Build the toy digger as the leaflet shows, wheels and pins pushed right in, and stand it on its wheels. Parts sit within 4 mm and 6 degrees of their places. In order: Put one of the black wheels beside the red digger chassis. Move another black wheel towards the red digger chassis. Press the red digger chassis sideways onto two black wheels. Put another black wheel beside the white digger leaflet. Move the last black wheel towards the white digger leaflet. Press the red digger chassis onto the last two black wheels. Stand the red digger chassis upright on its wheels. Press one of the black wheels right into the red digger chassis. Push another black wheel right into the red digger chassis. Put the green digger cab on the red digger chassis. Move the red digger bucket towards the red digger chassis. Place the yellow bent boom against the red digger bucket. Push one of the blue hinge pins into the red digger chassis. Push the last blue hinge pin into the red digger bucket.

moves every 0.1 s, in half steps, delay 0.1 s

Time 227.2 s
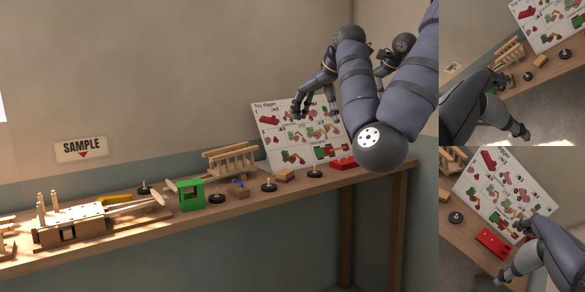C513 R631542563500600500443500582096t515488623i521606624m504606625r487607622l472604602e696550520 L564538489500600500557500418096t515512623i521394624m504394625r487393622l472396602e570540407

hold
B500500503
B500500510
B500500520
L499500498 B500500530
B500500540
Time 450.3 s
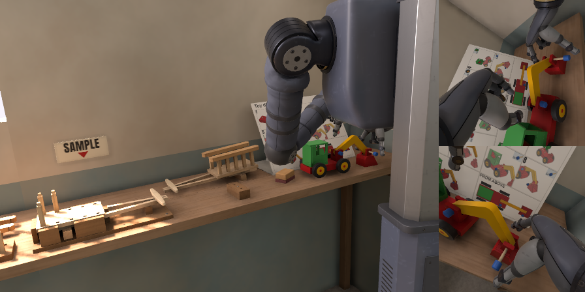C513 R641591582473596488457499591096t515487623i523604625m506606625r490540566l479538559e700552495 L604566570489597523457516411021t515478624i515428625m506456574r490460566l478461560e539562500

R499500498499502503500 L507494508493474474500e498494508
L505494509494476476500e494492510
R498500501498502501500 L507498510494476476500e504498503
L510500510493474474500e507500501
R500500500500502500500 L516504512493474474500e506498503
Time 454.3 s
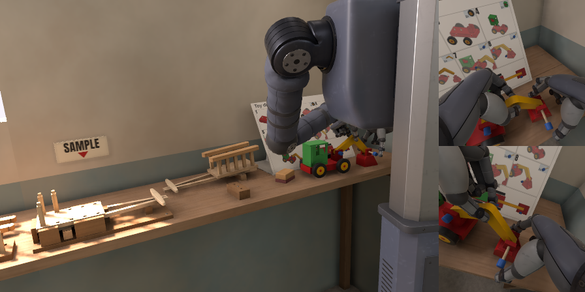C513 R641590580468594490467499595088t515494624i523596627m506599625r490540567l478539559e700553491 L623577580546588515531500405003t515467623i516441624m506456568r490460560l479461554e542557507

Lm500500497r500499498l500499498
L500498500
L499496498501500497500m500500497r500499498l500499498
L497496499
L497498499501500497500
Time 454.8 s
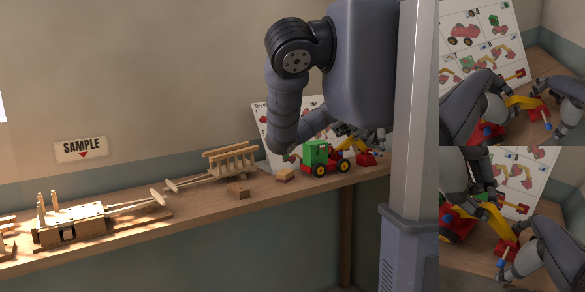C513 R640591580468594490467499595088t515494624i523596627m506599625r490540567l478539559e700553491 L623576580547587515531500405003t515467623i516441624m506456564r490459557l478459551e541557507

Lm500499499r499498499l500499499
hold
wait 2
L497500499
hold
hold
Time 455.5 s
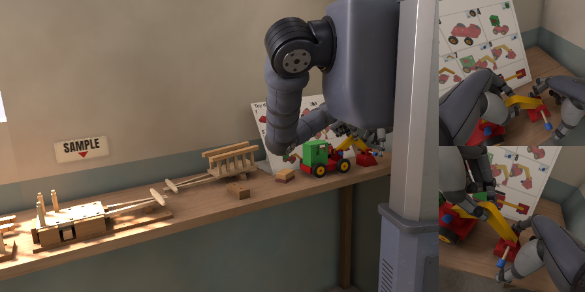C513 R641591580468594490467499595089t515494624i523596627m506599625r490540567l478539559e700553491 L623576580548587516531500405004t515467623i516441624m507455563r490457556l478458550e541557507

hold
L497500499
hold
hold
hold
L497500499
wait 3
L500502500499500503500
hold
hold
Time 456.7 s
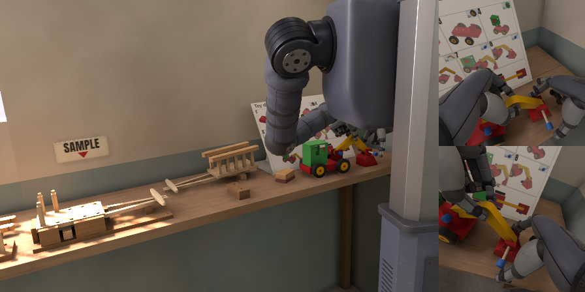C513 R641591580468594490467499595088t515494624i523596627m506599625r490540567l478539559e700553491 L622576580547587515531500405004t515467623i516441624m507455563r490457556l478458550e541557507

hold
hold
R499500498500504500500t500510500i501500498m500492500
R499498498500508500500t500513500i501496498m500488500 L497500499
R496498502t500512500i500495498m500488500
R496500505t500499500i500491499m501500500
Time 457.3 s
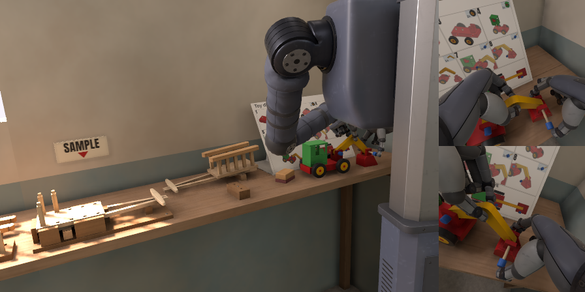C513 R640590580467594491471499596074t515503624i524593626m506592625r490540567l478539559e700554491 L622576580547587515531500405004t516467623i516441624m507455563r490457556l478458550e541557507

R498500505t500507501i500500501m500498500r500500499
Rt501523499i500495501m500491499r500500497l501500498
Rt503540495i499487501m499483498
R498498501t504549489i498478499m499476495r500500497l501500497
Rt504545490i498478499m499476495r500500497
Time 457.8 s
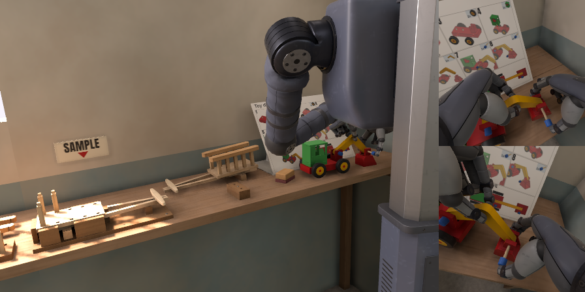C513 R640590581467594491471499596065t515510625i524590626m506590625r490540564l479539558e700554491 L622576580547587515531500405004t516467623i516441624m507455563r490457556l478458550e541557507

Rt504544488i498475497m500473494r500500497l500500498
Rt505541489i499477498m500475495r500500497l500500498
Rt502500499i500496499m500496500r500501504l500499504
Ri500496499m499496500r500501504
Rt503494500i500503500m499503500r500501504l500500504
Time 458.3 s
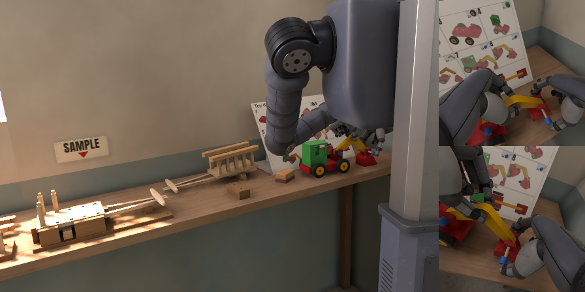C513 R640590581467594491471499596066t514506624i524587625m507587625r490540563l479539557e700554491 L622576580547587515531500405004t516466623i516440624m507455563r490457556l478458550e541557507

Rt502495500i500506500m500506500r500500502
Rt502496500i500506500m500506500 L500500500
Rt500499500i500503500m500503500
hold
hold
Ri500499500
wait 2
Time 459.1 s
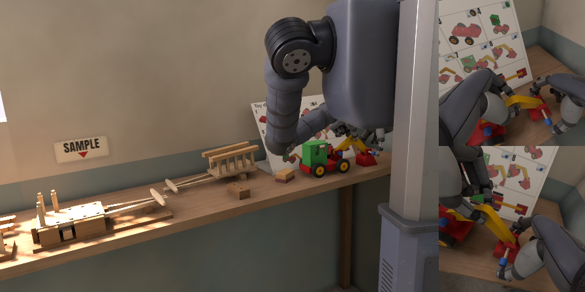C513 R640590581467594491471499596076t516501624i524592625m506593625r490540566l479539560e699554491 L622576580547587515531500405004t516466623i516440624m507455563r490457556l478458550e541557507

hold
hold
L501498497
L501498497501500497500
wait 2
L501498502
L501500502499500503500
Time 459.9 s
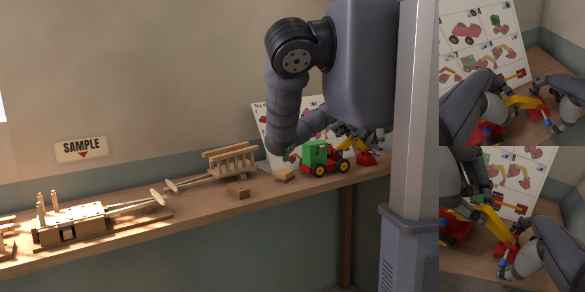C513 R640590581467594491471499596076t516501624i524592625m506593625r490540566l479539560e699554491 L622576579548587516531500405004t515466623i516440624m507455563r490457556l478458550e541557506

L500500500
L499500498
L496498497
hold
L500500500
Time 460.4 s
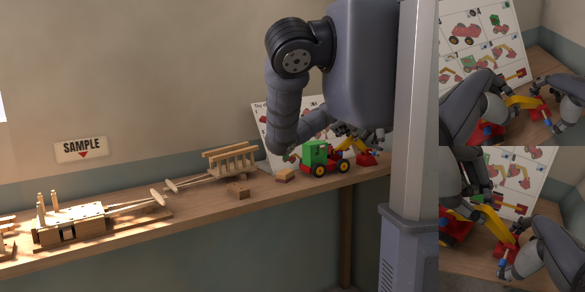C513 R640590581467594491471499596076t516501624i524592625m506593625r490540566l479539560e700554491 L622576579547587515531500405004t515466623i516440624m507455563r490457556l478458550e541557507

hold
L501500502
hold
hold
hold
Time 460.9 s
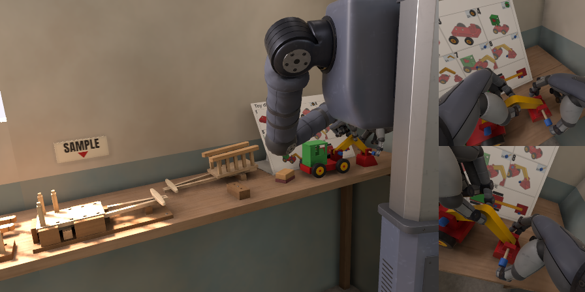C513 R640590581467594491471499596076t516501624i524592625m506593625r490540566l479539560e700554491 L622576580547587515531500405004t515466623i516440624m507455563r490457556l478458550e541557507

Rt499507500i500495500m500495500
R498500501501500497500
Rt500507500i500495500m500495500
Rt500500501i500495500m500495500
Rt501506501i500498500m500498500
Rt501521499i499492500m500492499r500500498l500500498
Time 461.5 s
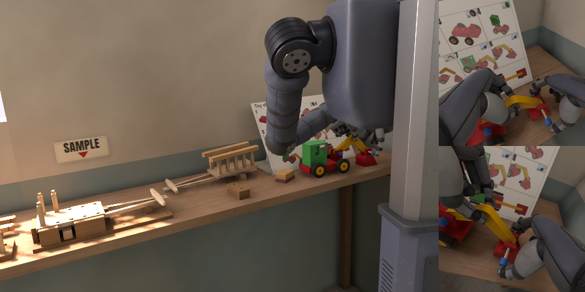C513 R640590581468594491471499596067t515504625i524586625m506587626r490540566l479539560e699554492 L622576580547587515531500405004t515466623i516441624m507455563r490457556l478458550e541557507

Rt502538493i499485499m500485497r500500497l501500497
Rt504549488i498477498m500478495r500500497
Rt504547488r500500497l501501497
Rt504545488i498476497m499477495r500500497
Rt503534494i499482499m499483497r500500498l500500499
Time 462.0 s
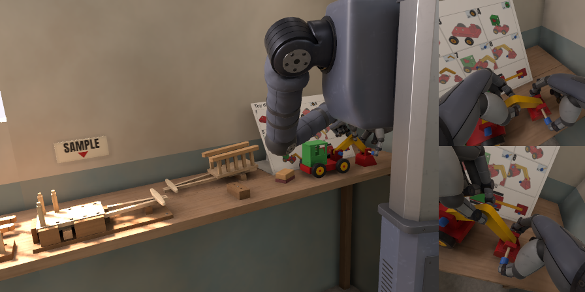C513 R640590581468594491471499596063t514508625i524586626m506587625r490540561l479540555e699554492 L622576580546587515531500405004t515466623i516440625m507455563r490457556l478458550e541557507

Rt501512499i500494500m500494499r500500501l500499501
Rt500499500i500501500m500501500r500500502
Rt500498500i500502500m500502500
Rt500498500i500504500m500503500
Rt500498500i500504500m500504500
Rt501496500r500500502l500500502
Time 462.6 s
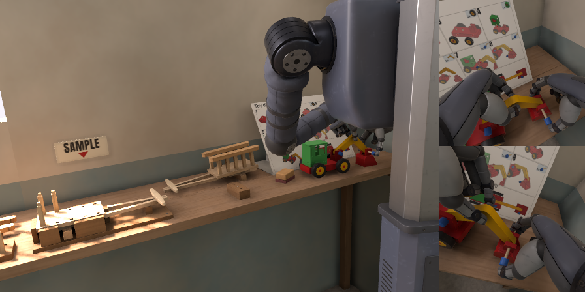C513 R640590581468594491471499596071t514504624i524590626m506590625r490540563l479539556e699554492 L622576580547587515531500405004t515466623i516440624m507455563r490457556l478458550e541557507

Rt501497500
Rt501499500r500500502
Rl500500501
Rr500500501l500500501
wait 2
L499498498501500497500
hold
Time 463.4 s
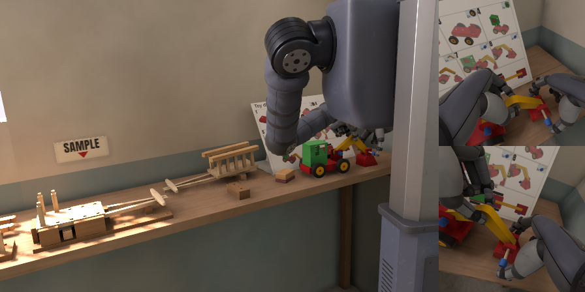C513 R640590581468594491471499596075t515501624i524592626m506592625r490540566l478539559e699554492 L623576580547587515531500405004t515466623i516440624m507455563r490457556l478458550e541557507

hold
L500498500501500497500
hold
L502500499500502500500
L502500499499502503500
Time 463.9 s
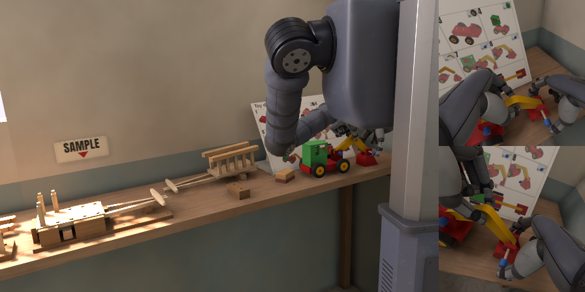C513 R640590581468594491471499596075t515501624i524592626m506592625r490540566l478539559e699554492 L623576579548586516531500405004t515466623i516440624m507455563r490457556l478458550e541557506

L500500500499500503500
L497500499
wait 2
L500498500
hold
L499500503
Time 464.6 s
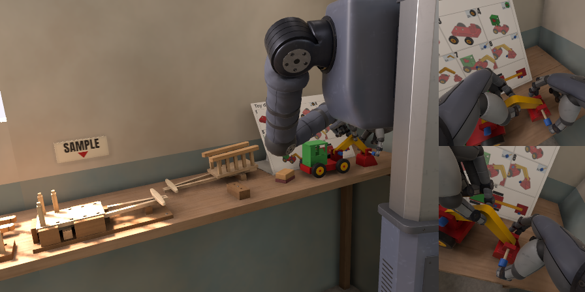C513 R640590581468594491471499596075t515501624i524592626m506592625r490540566l478539559e699554492 L622576579547587515530500405004t515466623i516440624m507455563r490457556l478458550e541557506

hold
L500498500
hold
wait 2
Rt500503500i500497500m500497500
R501500497501500502500t500510500i500496500m500495500
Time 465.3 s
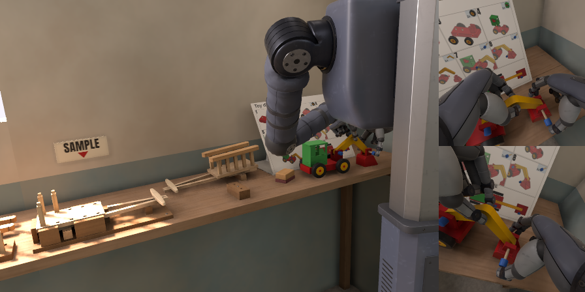C513 R640590581468594491471499596074t515502624i524591626m506591625r490540566l478539559e699554492 L622576580547587515530500405004t515466623i516440624m507455563r490457556l478458550e541557507

Rt500505500i500496500m500495500
R500498500t500499500i500496500m500495500 Lt501488496i501511497
Rt500504500i499498500m500498500
Rt501521499i499493500m500493499r500500498l501500499
Rt502538494i499485499m500486497r500500497l501500497
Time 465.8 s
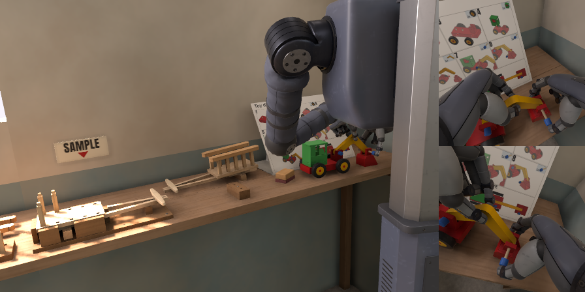C513 R640590581468594491471499596066t515506624i524587625m506587626r490540565l479539559e700554491 L622576580547587515530500405004t515466623i516440625m507455563r490457556l478458550e541557507

Rt504547488i499478498m500478495
Rr500500497l501500497
Rt504547487i498475497m499475494r500500497
Rt503536492i498481498m499481496r500500498
Rt501512499i499494500m500493499r500500501l500500501
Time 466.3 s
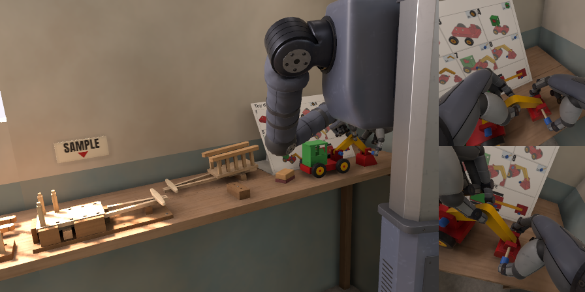C513 R640590581468594491471499596063t515509625i524587625m506587625r491540561l480539555e700554491 L622576580547587515530500405004t515466623i516440625m507455563r490457556l478458550e541557507

Rt500499500i500501500m500501500
Rt500499500i500503500m500503500
Rt500498500i500504500m500504500r500500501
Rt500498500i500504500m500504500
Rt500495500r500500502l500500502
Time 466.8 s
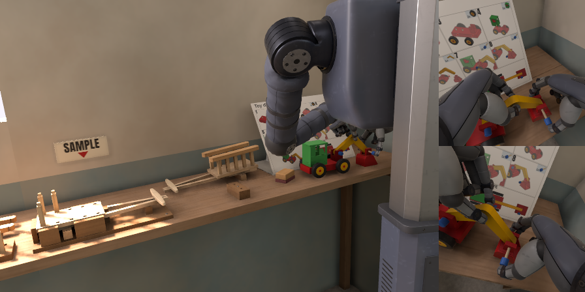C513 R640590581468594492471499596072t515504624i524591625m507591625r491540563l479539556e700554491 L623576580547587515530500405004t515466623i516440625m507455563r490457556l478458550e541557507

Ri500501500m500501500
Rt500498500r499500502
Rt500501500r499500502l500500502
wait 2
L499498498501500497500
hold
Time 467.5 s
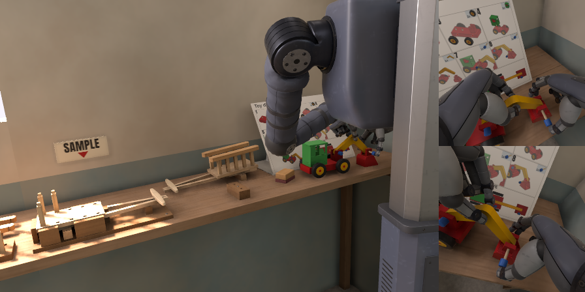C513 R640590581468594491471499596076t515501624i524592625m507592625r490540566l479539560e699554491 L623576580547587515530500405004t515466623i516440625m507455563r490457556l478458550e541557506

L499498498501500497500
hold
hold
L503500501
L503500501499500503500
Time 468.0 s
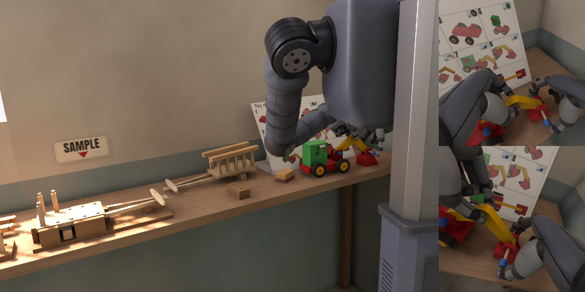C513 R640590581468594491471499596076t515501624i524592625m507592625r490540566l479539560e699554491 L623576579549586516530500405004t515466623i516440625m507455563r490457556l478458550e541558506

L500500500
L497500499
L496498497
L497498499501500497500
L500500500
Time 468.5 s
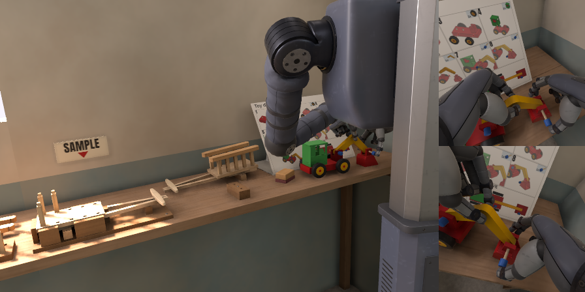C513 R640590581468594491471499596076t515501624i524592625m507592625r490540566l479539560e700554491 L622576579548586516531500405004t515466623i516440625m507455563r490457556l478458550e540558506

L500500500500500500500
hold
hold
R499500498497500499500t500509500i500492500m500492500
Rt501505500i500498500m500498500 L500498500
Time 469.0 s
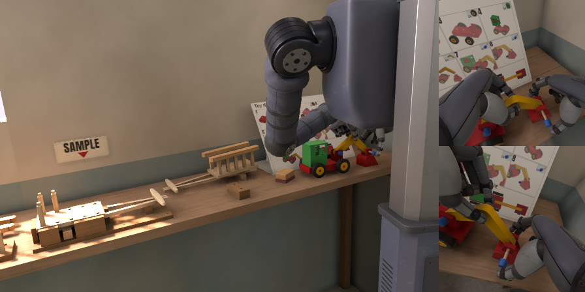C513 R640590581468594491471499596072t515503624i524590626m507590625r490540566l479539560e699554492 L622576579548586516531500405004t515466623i516440625m507455563r490457556l478458550e541558506

R500498500t501519500i499493500m500492499r500501498l500501498
Rt502533496i499486500m499486498r500500497l501500497
Rt503544491i498479499m499479496r500500497l501500497 L500500500
Ri498479499r500500497l501501497
Rt505545488i498475497m499475495r500500497l501500498
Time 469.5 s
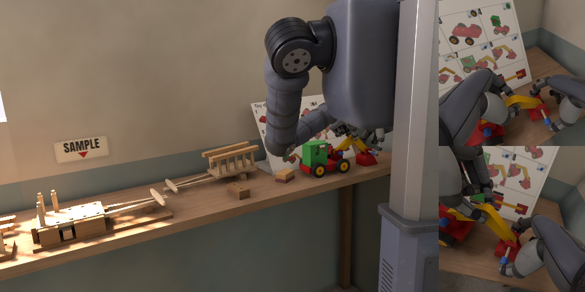C513 R640590581468594490471500596063t514509625i523587626m506587625r490540562l479539556e700554492 L622576580548586516531500405004t515466623i516440625m507455563r490457556l478458550e541558506

R500500500r500500497l500500498
Rr500501497l500500498
Rr500501497l500500498
Rt503536493i499482498m500482497
Rt501512499i500494500m500494499r500499501l500500501
Rt500499500i500501500m500501500
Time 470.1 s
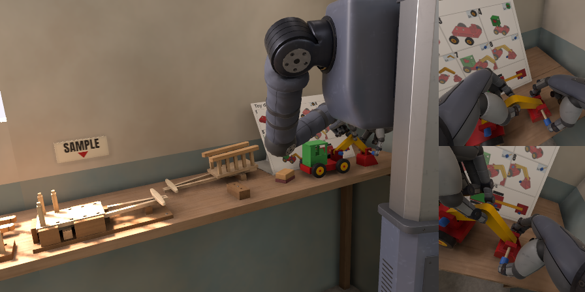C513 R640590581468594490471500596063t515508625i523586626m506587625r490541558l479540553e700554492 L622576580548586516531500405004t515466623i516440625m507455563r490457556l478458550e541558506

Rt500499500i500502500m500502500 Lt500489497i502512496
Rt500498500i500504500m500503500
Rt500498500i500504500m500504500
Rt500494500i500505500m500505500r500500502l500500502
Rt500496500i500502500m500502500l500500503
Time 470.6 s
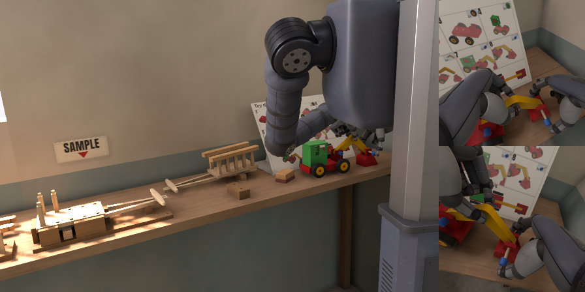C513 R640590581468594490471500596073t515503625i523591626m506591625r490540560l478540554e700554492 L622576580548586516531500405004t515466624i516440625m507455563r490457556l478458550e541558506

Rt500499500i500499500r500500502
Ri500499500m500499500r500500502
Rt500502500r500500502l501500502
Rr500500502
Rr500500502
Rr500500502l500500501
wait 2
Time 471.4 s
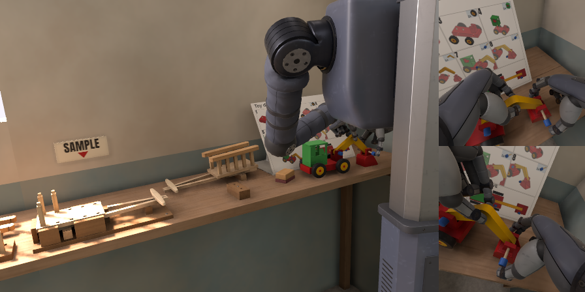C513 R640590581468594490471500596075t515502625i523592626m506592625r490540565l479540559e699554492 L622576580548586516531500405004t515466624i516440625m507455563r490457556l478458550e541558506

hold
L501498497
L501498497501500497500
L499498498
L500498500
L503498501
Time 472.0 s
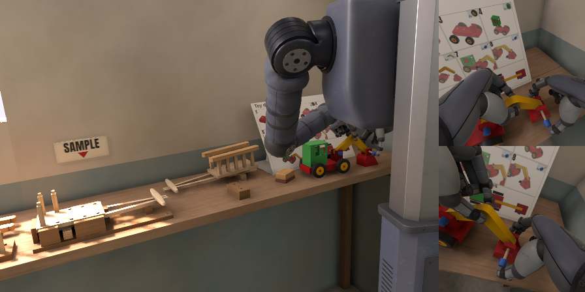C513 R640590581468594490471500596075t515502625i523592626m506592625r490540566l479540559e700554492 L622576579549585516531500405004t515466624i516440625m507455563r490457556l478458550e540558506

L503500501499500503500
L500500500
L497500499
L496498497501500497500
hold
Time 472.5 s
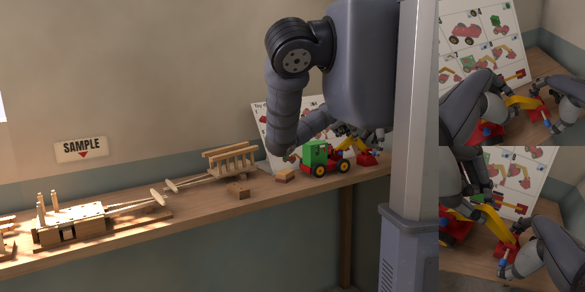C513 R640590581468594490471500596075t515502625i523592626m506592625r490540566l479540559e700554492 L623576579549586516531500405004t515466624i516440625m507455563r490457556l478458550e541558506

L500500500
L501500502
hold
hold
R498498501501500497500t500503500i500497500m500496500
Rt500511500i500490500m500488500
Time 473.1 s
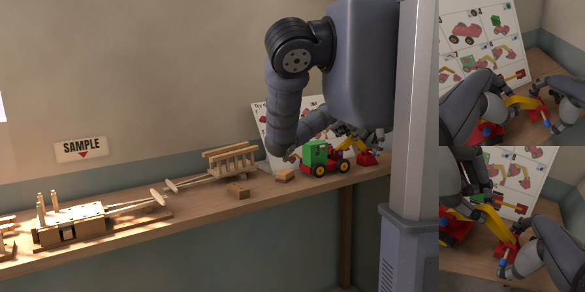C513 R640590581468594490471500596075t515502625i523592626m506592625r490540566l479540559e699554492 L623576580549585516531500405004t515466624i516440625m507455563r490457556l478458550e541558506

R497500499499498498500i500490500
Rt501503500i500502500m500500499
R500500500500500500500t501518499i500497500m500495499r500501498l500500498
Rt502535495i499487499m500486497r500500497
Rt503545490i499479498m500479495r500500497l501500497
